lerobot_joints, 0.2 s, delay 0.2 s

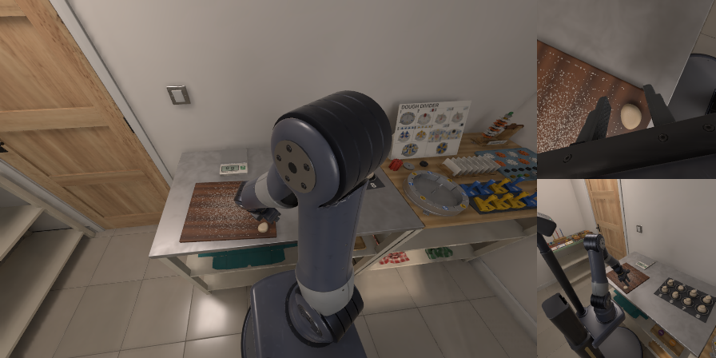R joints -28 22 119 -37 42 112, 371 65 100, 22 -34 -91, -83 -56 0, 46. Torso joints 543. Base. Head -10 48. Camera 18 140 707, 66 -12 -74, -18 -98 0
{"j1.pos": -28.1, "j2.pos": 22.3, "j3.pos": 119.2, "j4.pos": -36.6, "j5.pos": 42.3, "j6.pos": 112.4, "grip.pos": 42, "t1.pos": 542.7, "forward.pos": 0.0, "left.pos": 0.0, "turn_left.pos": 0.0, "pan.pos": -10.1, "tilt.pos": 48.1}

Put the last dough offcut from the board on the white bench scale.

{"j1.pos": -34.8, "j2.pos": 24.6, "j3.pos": 118.4, "j4.pos": -35.1, "j5.pos": 43.3, "j6.pos": 118.6, "grip.pos": 42, "t1.pos": 542.7, "forward.pos": 0.0, "left.pos": 0.0, "turn_left.pos": 0.0, "pan.pos": -10.1, "tilt.pos": 48.1}
